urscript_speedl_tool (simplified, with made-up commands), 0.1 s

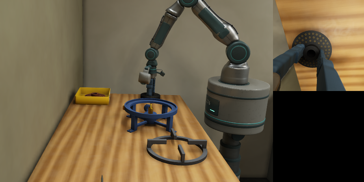R 101 489 1766, -1 100 0, -33 0 -94, 42. Camera 522, 1 26 97, 100 -4 0

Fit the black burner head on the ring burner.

speedl(in_tool([-0.002, 0.000, -0.038, 0.00, 0.00, 0.00]), a=5)
rq_move(164)
